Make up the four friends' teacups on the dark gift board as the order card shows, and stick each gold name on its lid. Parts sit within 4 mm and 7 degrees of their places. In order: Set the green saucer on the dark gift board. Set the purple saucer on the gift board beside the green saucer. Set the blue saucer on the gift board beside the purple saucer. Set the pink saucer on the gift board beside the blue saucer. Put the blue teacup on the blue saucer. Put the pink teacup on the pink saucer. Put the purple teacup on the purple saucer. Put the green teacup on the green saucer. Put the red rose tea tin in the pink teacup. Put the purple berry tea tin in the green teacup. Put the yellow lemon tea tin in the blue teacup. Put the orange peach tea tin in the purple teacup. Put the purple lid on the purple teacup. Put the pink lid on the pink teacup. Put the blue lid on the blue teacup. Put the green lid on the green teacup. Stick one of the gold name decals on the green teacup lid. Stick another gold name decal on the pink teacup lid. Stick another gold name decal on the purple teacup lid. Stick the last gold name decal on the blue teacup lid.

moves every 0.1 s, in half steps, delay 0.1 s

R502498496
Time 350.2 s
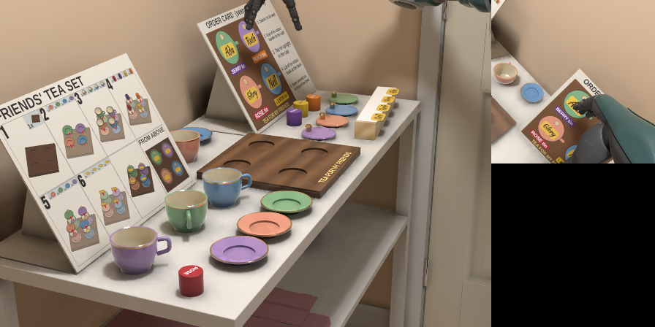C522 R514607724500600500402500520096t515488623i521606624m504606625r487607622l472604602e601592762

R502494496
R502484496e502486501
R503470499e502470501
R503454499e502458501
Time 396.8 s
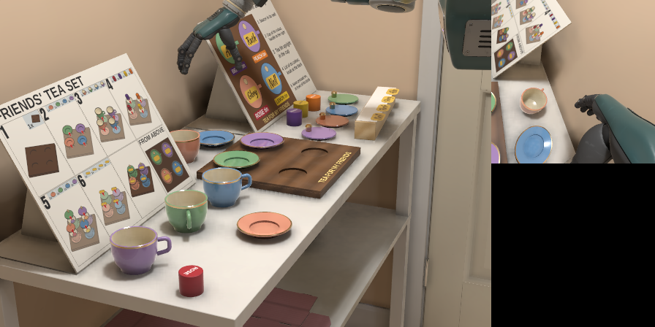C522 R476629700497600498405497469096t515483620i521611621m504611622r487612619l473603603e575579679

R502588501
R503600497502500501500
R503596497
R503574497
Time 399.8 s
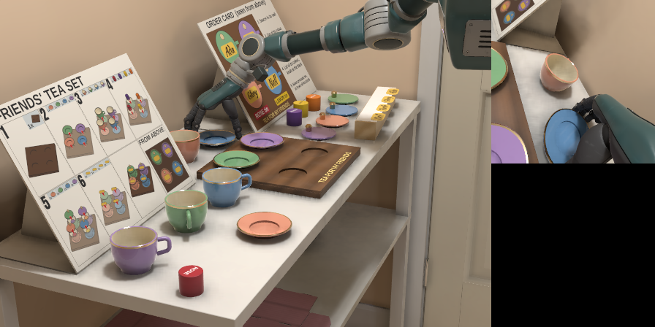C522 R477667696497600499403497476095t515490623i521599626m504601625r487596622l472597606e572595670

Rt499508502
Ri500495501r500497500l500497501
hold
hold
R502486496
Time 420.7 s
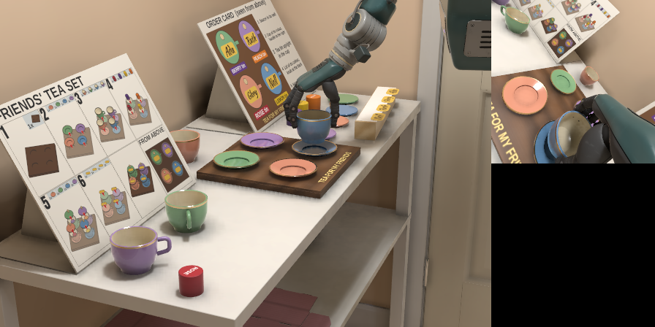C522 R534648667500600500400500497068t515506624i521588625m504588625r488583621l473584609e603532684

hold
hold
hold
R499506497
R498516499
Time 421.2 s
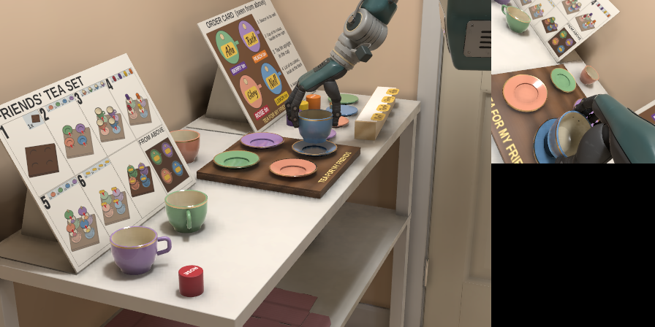C522 R535648667500600500400500497068t515506624i521588625m504588625r488583621l473584609e603533684

R500524500
R500526500
R501524498
R500518496t500506500i500496500m500497500
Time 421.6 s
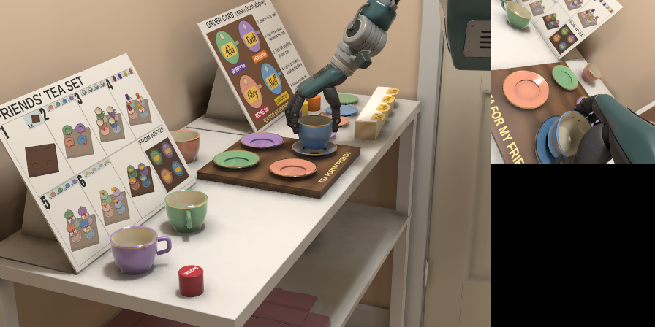C522 R534653668500600500400500497068t515506624i521588625m504588625r488583621l473584609e603538685

R500508496t500502500i500499500m500499500
Rt500499500i500501500m500501500r500501500
Rt500499500i500502500m500502500r500502500l500502500
R501496498t500498500i500502500m500502500r500503500l500503500
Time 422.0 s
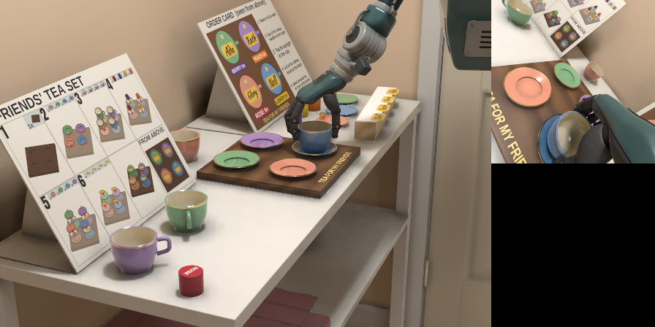C522 R534655667500600500400500497071t515504624i521590625m504590625r488584621l473586609e603539685

Rt500498500i500502500m500503500r500503500l500503500
R499494497t500495500i500505500m500505500r500507500l501504500
Rt500491500i500509500m500509500r500513500l500510497
Rm500507500r500512500l500509497
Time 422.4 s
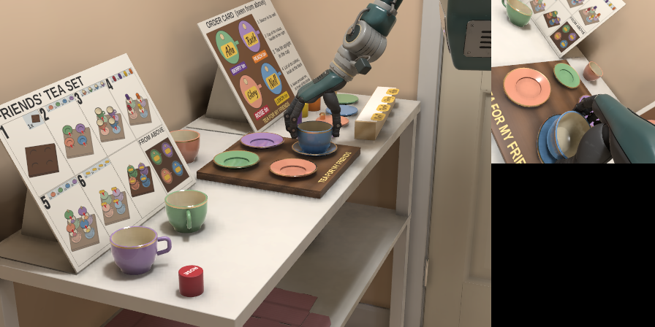C522 R534654667500600500400500497082t515498624i521596625m504595626r488592622l473592608e603539685

Rr500508500l499508497
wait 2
R501500498
hold
Re511508500
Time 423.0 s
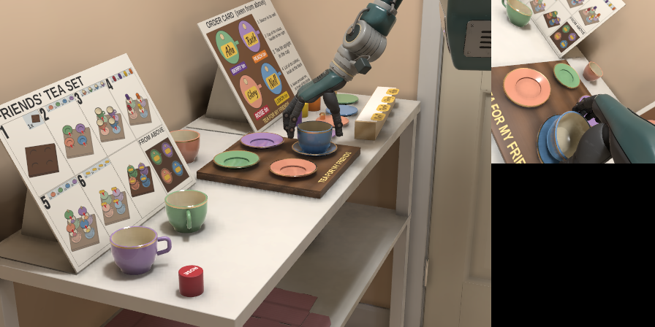C522 R534655667500600500400500497091t515494624i521600625m504599626r488600622l472598606e603539685

Re520514499
hold
Re513512499
R502496496t500499500i500502500m500502500r500502500l500503499
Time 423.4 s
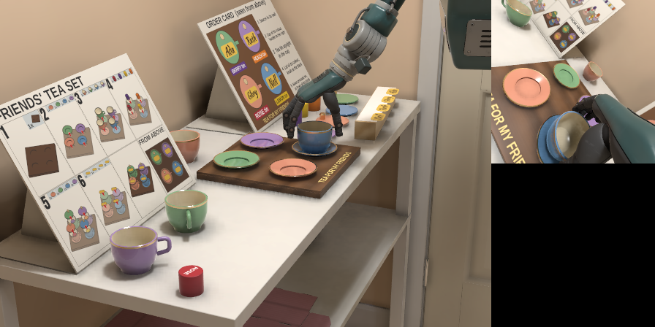C522 R535655668500600500400500497091t515494624i521600625m504599626r488600622l472598606e606541685

R499484497
R498470499t500499500
R485454500500502500500
R467448501500506500500
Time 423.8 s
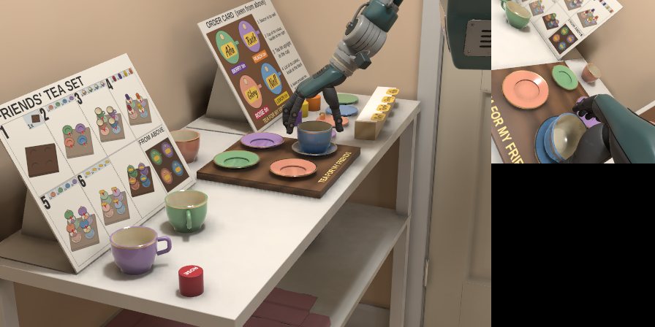C522 R533650668500600500400500497094t515492624i521602625m504601626r488602622l472601604e607537684

R439462507500512500500
R414482510500516500500e462530508
R395496513500518500500e478578512
R387500516500520500500e508640508
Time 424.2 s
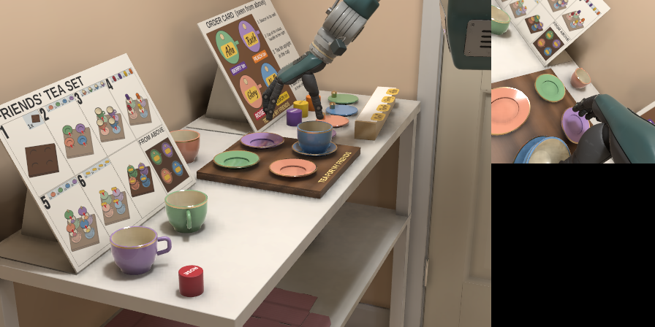C522 R518645670500600500400500507094t515492624i521602625m504601626r488602622l472601604e601541685

R391500518500522500500e518688492
R394500515499522502500
R394502515501522503500
R386504514502520501500
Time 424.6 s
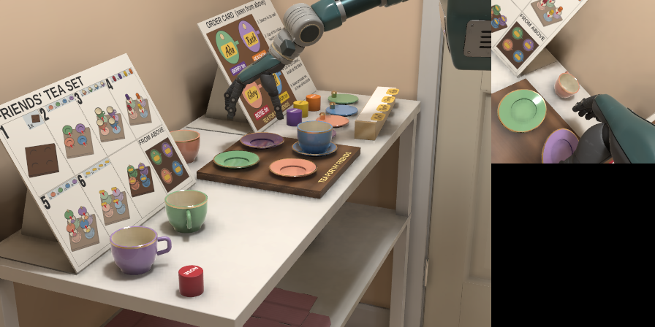C522 R496646674500600499402500522094t515493624i521602625m504601626r488602622l472601604e600577682

R384504513502520501500
R386502514502520501500
R400502513502520501500
R416502511502516501500
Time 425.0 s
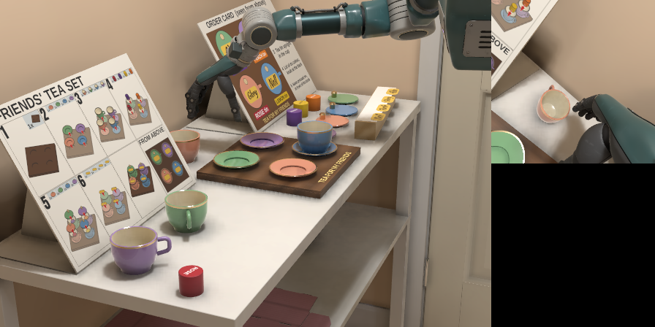C522 R474647677501600499406501535094t515493624i521602625m504601626r488602622l472601604e580594672

R440500508503512503500
R463498506503508503500
R483496504
hold
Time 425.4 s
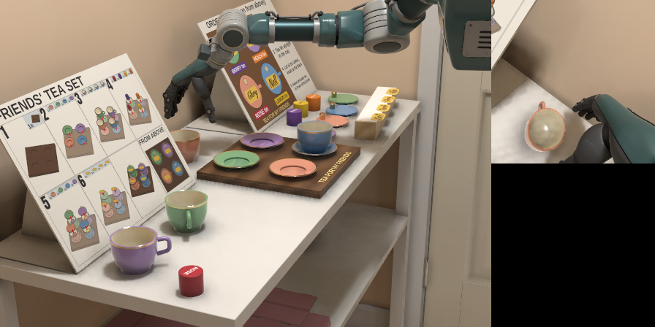C522 R464647678500600500408500540094t515493624i521602625m504601626r488602622l472601604e571597668

R501498498
hold
hold
R498502488500502500500
R492508477
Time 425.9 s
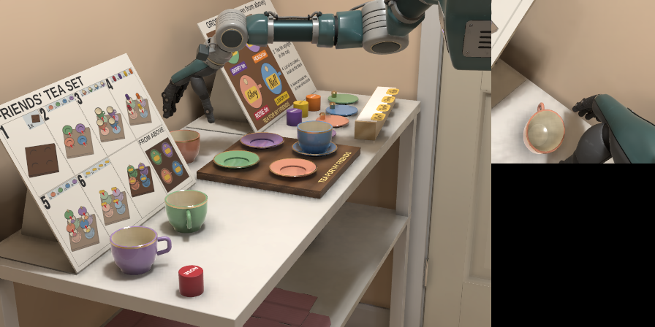C522 R464647678500600500409500541094t515493624i521602625m504601626r488602622l472601604e571597668

R486522462500506500500
R482534456500506500500
R487546464500506500500
R495546481
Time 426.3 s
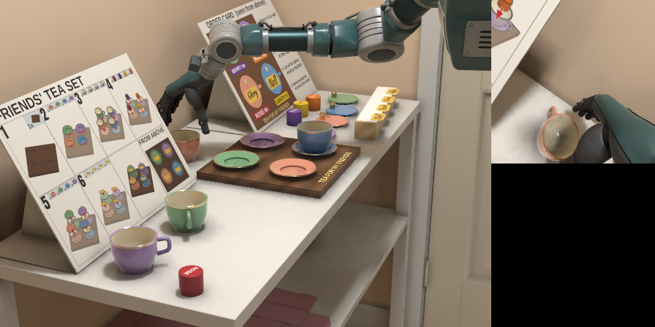C522 R461654671500600500410500544094t515493624i521602625m504601626r488602622l472601604e567602663

R502540494
R503526497
R501512498
R502504496
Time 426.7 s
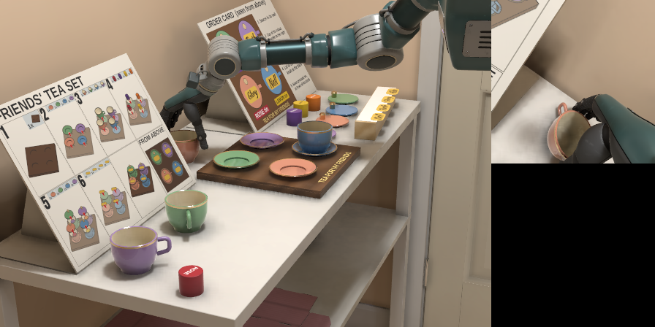C522 R461660670500600500410500544094t515493624i521602625m504601626r488602622l472601604e566604661

hold
Rt500503500i500496500m500498500r500498500l500502499
Rt500508500i500491500m500492500r500492500l500498501
Rt500512500i500488500m500489500r500489500l500495503
Rt500511500i500488500m500489500r500489500l500492504
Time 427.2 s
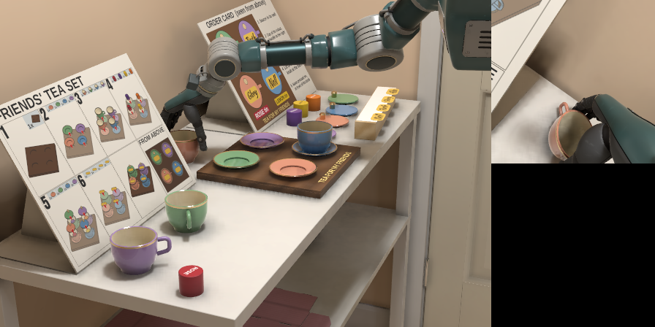C522 R461660670500600500410500544082t515498625i521594625m504596626r488596622l472600604e566604661

Rt500501500i500499500m500499500l500492504
Rt500504500i500498500m501500500r500495500l500491503
Rt500508500i500497500
Rt500509500i500495500m500497500r500497500l500496501
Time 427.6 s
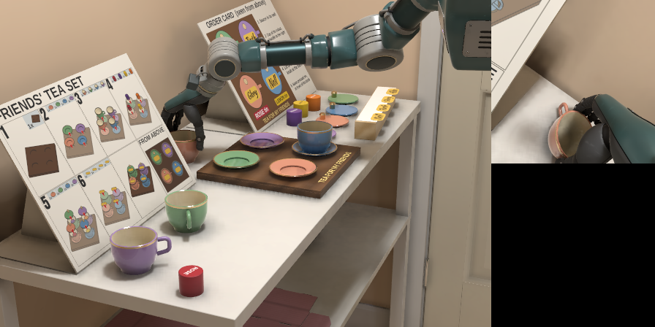C522 R461660670500600500410500544070t515505625i521589625m504591626r488587622l472589609e566604661

Rt500508500i500494500m500496500r500497500l500497500
Ri499493500
Rt500508500r500498500
hold
Ri500494500
hold
R503496499
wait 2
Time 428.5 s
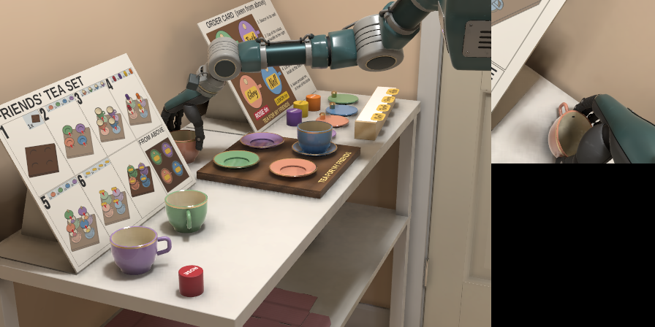C522 R461660670500600500410500544068t515506624i521588625m504589626r488584622l472585609e567604661

hold
R502484496
R507470494500502500500
R520456489502510501500
R537454479502518501500
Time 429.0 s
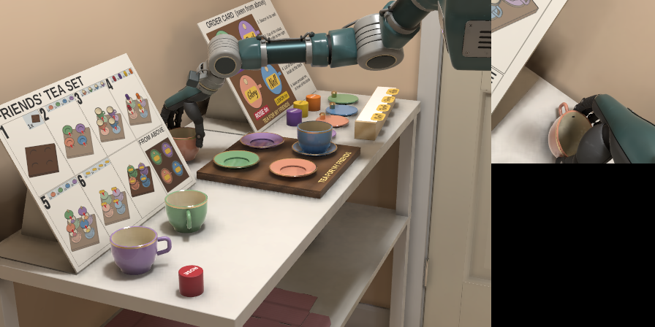C522 R462657670500600500411500545068t515506624i521588625m504589626r488584622l472585609e568603663

R557460467500528500500
R573470461500536500500e544504509
R579482455500540500500
R582490454500540500500
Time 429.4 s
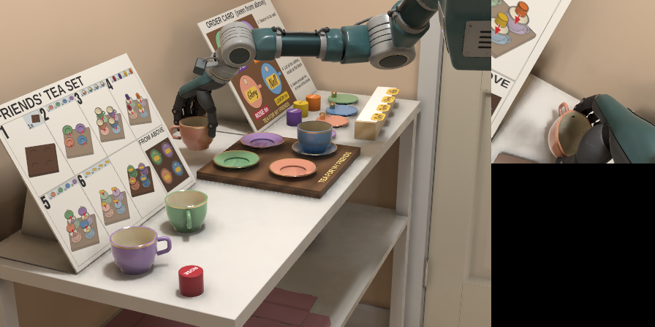C522 R473650663499600500422500563068t515506624i521588625m504589626r488584622l472585609e577604664

R582496454501540498500
R582496454501540498500
R580496453501542498500
R583498452500542500500
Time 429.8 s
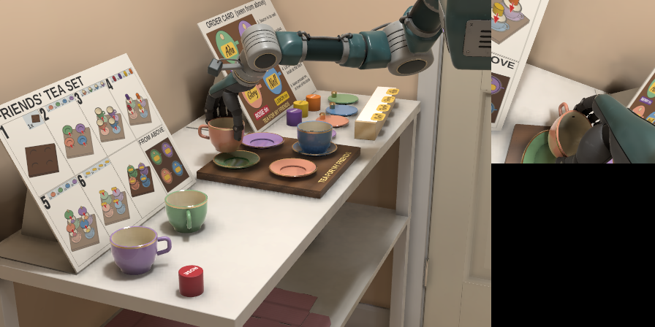C522 R489649655499600500442499582068t515506624i521588625m504589626r488584622l472585609e584609661

R583498452500540500500e527524481
R582498454499540497500e526522478
R582498454499540497500e522526472
R576498453500538500500e527536457
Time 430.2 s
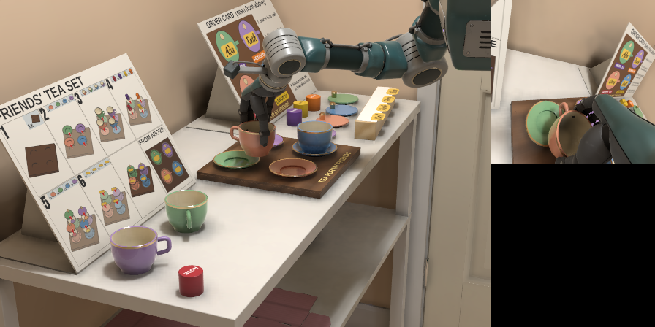C522 R505648646499600500467500595068t515506624i521588625m504589626r488584622l472585609e590614657

R556498458500530500500e537574401
R545498471500524500500e542592346
R542502476500520496500e541582333
R539504484502516496500e529548378
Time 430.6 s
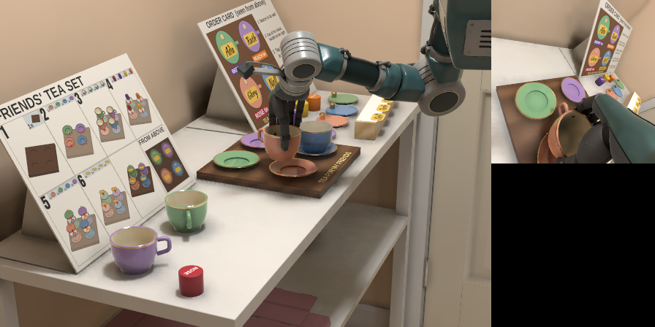C522 R516648639498600500487500599068t515506624i521588625m504589626r488584622l472585609e597629632

R527502487501510498500e516524424
R513502495501506498500e507510466
hold
hold
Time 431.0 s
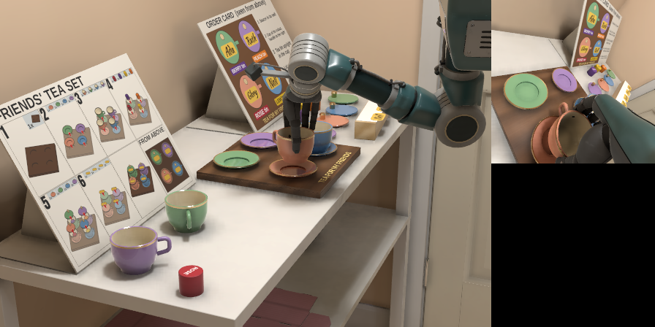C522 R521648638500600500494500600068t515506624i521588625m504589626r488584622l472585609e599632622

R502498496t501509500
hold
R502500496
R497508497e503504488
R494516498e505506478
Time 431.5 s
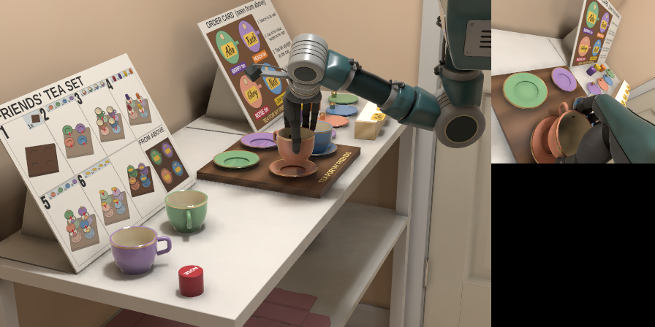C522 R521648638500600500494500600068t516506624i521588625m504589626r488584622l472585609e599632621

R496522498500498500500e507506473
R499524497e511504479
R501520498
R501514498t500505500i500497500m500499500
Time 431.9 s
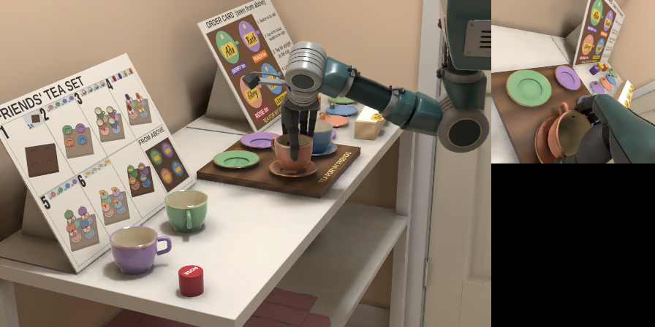C522 R520653637500600500493500600068t516506625i521588625m504589626r488584622l472585609e601633617

Rt500501500i500499500m500499500r500499500
R501500498t500499500i500501500m500501500r500501500l500501500
R501496498t500498500i500502500m500502500r500502500l500502500
R501494498t500498500i500502500m500503500r500503500l500503500
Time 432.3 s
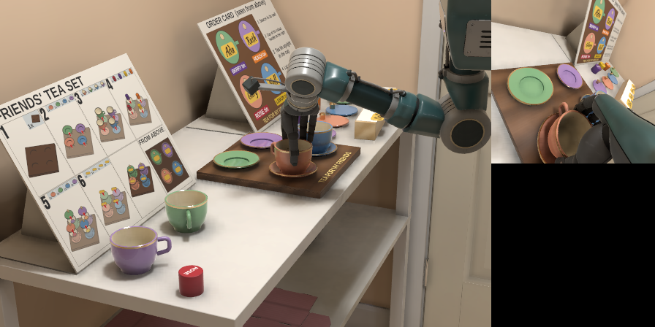C522 R520654638500600500493500600070t516504624i521589625m504590626r488584622l472586609e601633617

Rt500497500i500503500m500503500r500504500l501501500
Rt500493500i500508500m500507500r500512500l500507498
Rt500492500i500508500m500507500r500513500l500510497
Rl499509496
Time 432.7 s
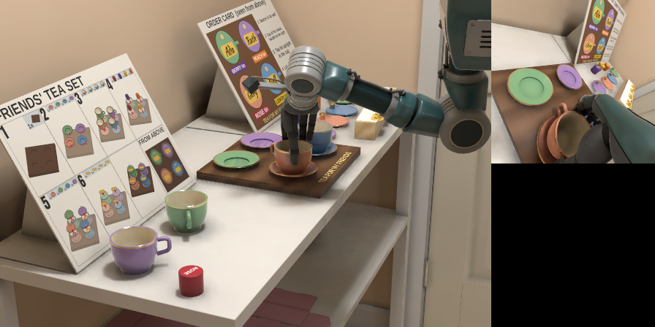C522 R520654638500600500493500600085t516497624i521598625m504597626r488596622l472594607e600633617

Rl500505498
R502498496
R502496496t499498500i500502500m500502499r500503500l499505498
R501488498
